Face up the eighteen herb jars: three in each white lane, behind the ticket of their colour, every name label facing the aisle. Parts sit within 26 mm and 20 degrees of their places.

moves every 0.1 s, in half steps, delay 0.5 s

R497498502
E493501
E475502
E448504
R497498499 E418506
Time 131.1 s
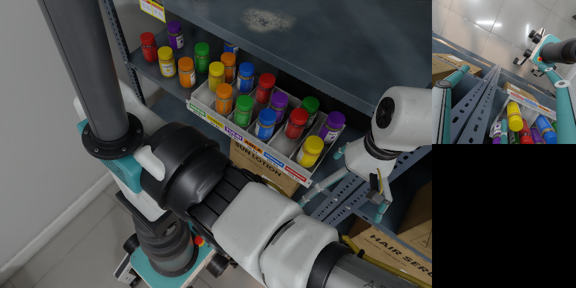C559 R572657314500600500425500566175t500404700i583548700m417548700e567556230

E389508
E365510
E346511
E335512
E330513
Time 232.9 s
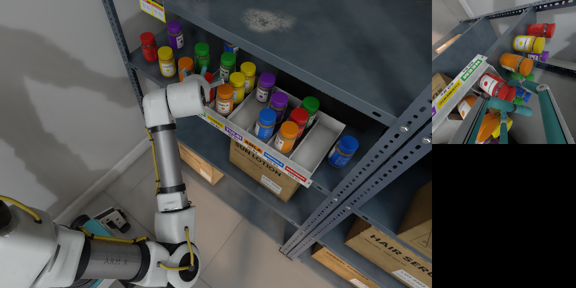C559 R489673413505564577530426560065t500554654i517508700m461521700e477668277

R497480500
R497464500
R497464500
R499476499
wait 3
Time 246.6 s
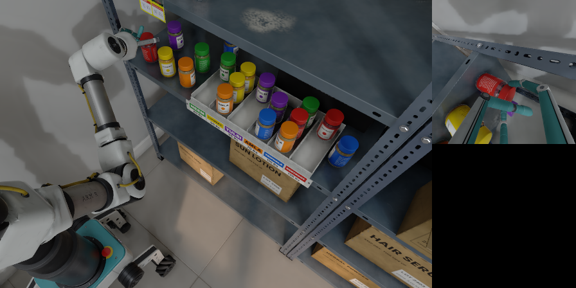C559 R435673464512556582534420549065t500554654i517509700m461522699e441671324

R495488455499492499500
R496484428500486500500e540518447
R499482412500482500500
R509480399500478500500
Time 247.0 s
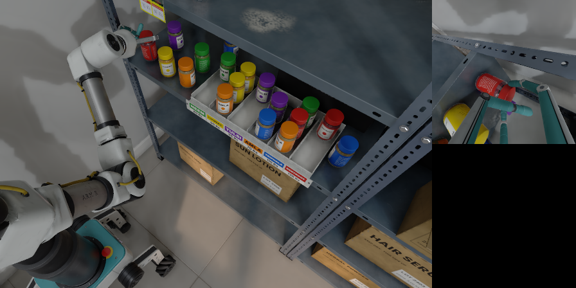C559 R435672464512556582534420549065t500554654i517509700m461522699e441671324

R520478393500476500500
R535476391500472500500
R553476393499470499500
R574476400499468499500
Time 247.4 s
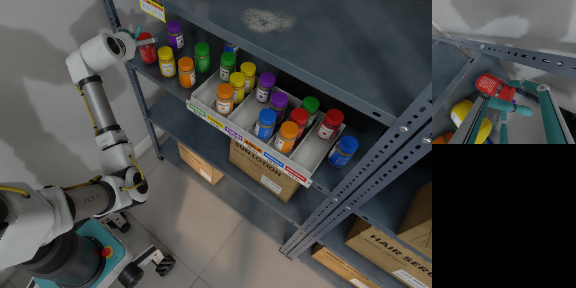C559 R435670456508556582532420551065t500554654i517509700m461522699e446673317

R593478406499468499500
R609478415500466500500
R619480425499466501500
R625482436499464501500
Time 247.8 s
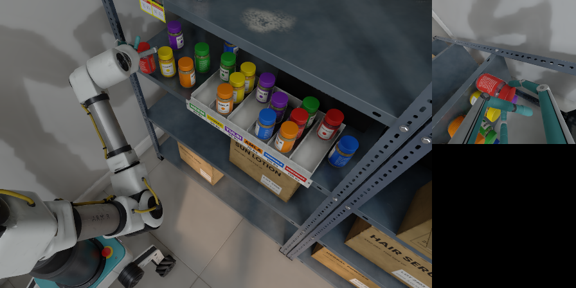C559 R438667438496556583524420555065t500554654i517509700m461522699e459675301

R628484447499464501500
R627490460500466500500
R622494471500468500500
R608502483500468500500
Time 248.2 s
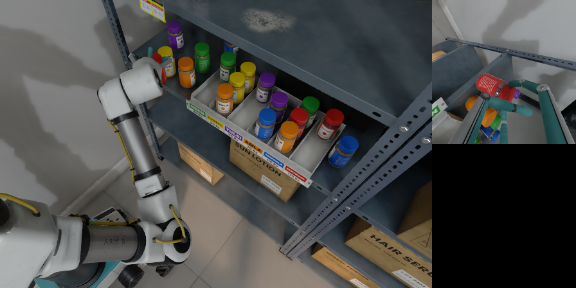C559 R454664421480556580512420559065t500554654i517509700m461522699e480665282

R595510492501470501500
R569522502501472501500
R548530509500474500500
R525538512500478500500
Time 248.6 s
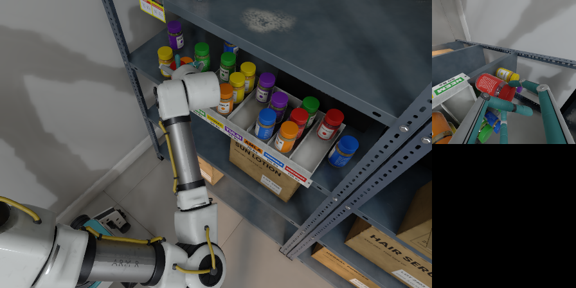C559 R475662412464557574500421561065t500554654i517509700m461522699e494651272

R509542511500482500500
R497536506501486499500
R494524500500490497500
R494512500
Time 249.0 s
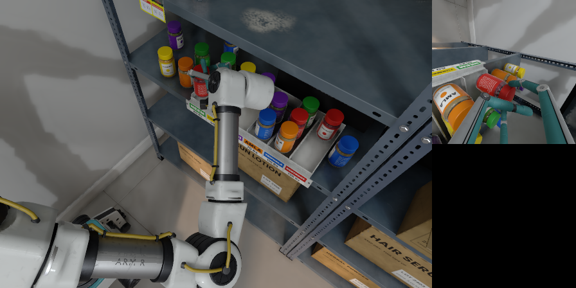C559 R491665410451556567490420559065t500554654i516509700m461522699e497645278

R496504499
hold
R497498497500500500500
hold
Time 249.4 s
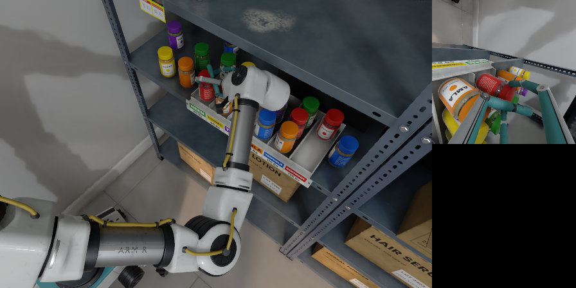C559 R493672412444556561483420557065t500554654i516509700m461522699e496646284

Ri506504500m489506500
Ri506503499
Rm489506500
Ri507503500m491506500
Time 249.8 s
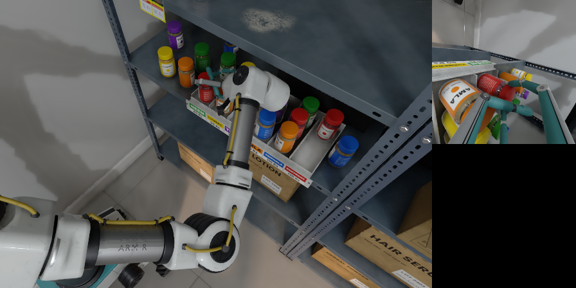C559 R492673411443556560482420557065t500554654i516509700m461522699e496646284

R497498500i504503500m496503500
Rm499501500
Ri500501500
hold
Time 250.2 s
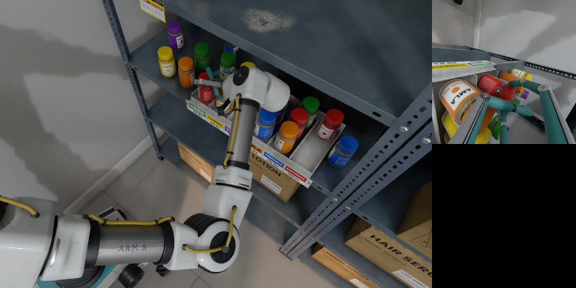C559 R492673411443556560482420557076t500554654i521512699m452527700e496646284

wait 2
R482490513501506501500
R467480530501514501500
R452472551503518503500
R449470570506518503500
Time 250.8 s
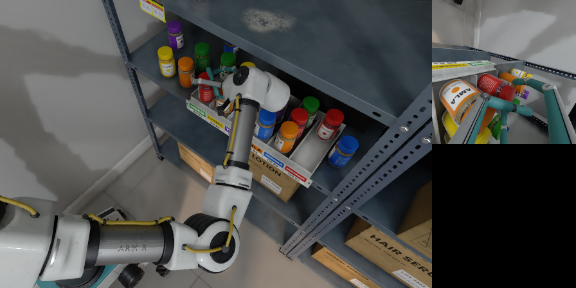C559 R492673411443556560482420557083t500554654i525515699m447530700e496646284

R448474588509516505500
R447476604512514508500
R446482614513512509500
R447488620515510511500
R449496622514506508500
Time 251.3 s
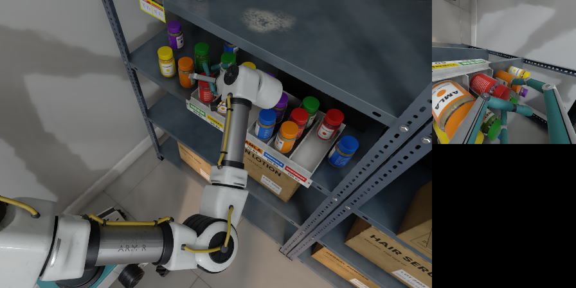C559 R488670417447555565487419558083t500554654i525515699m447530700e495648286

R452502622513500507500
R456506618509494505500
R460510610504490501500
R465512596499488499500
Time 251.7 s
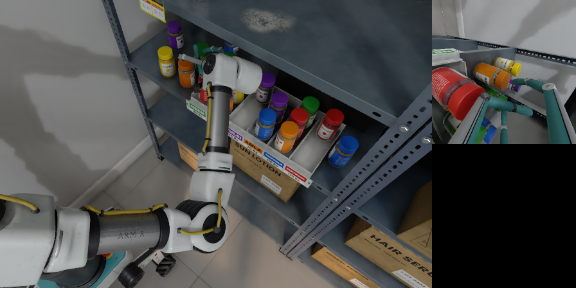C559 R479666436450548572496415553083t500554654i525515699m447530700e489651299

R469512583496486496500
R474510563496486496500
R479506546496488496500
R487504526
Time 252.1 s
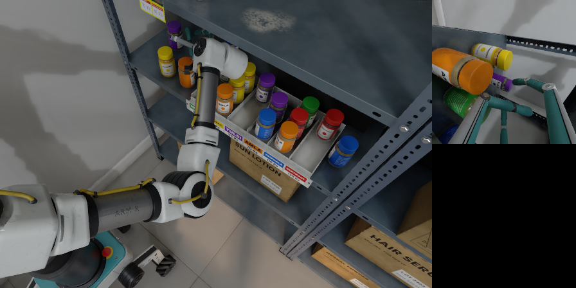C559 R472667457447540575499412547083t500554654i525515699m447530700e481648319

hold
hold
hold
hold
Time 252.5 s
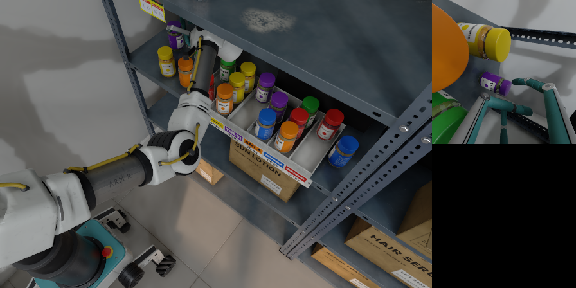C559 R467669471441542569494413548083t500554654i525515699m447530700e474637336

R485508510500500497500
R475520521
R470524524
R477518519501502499500
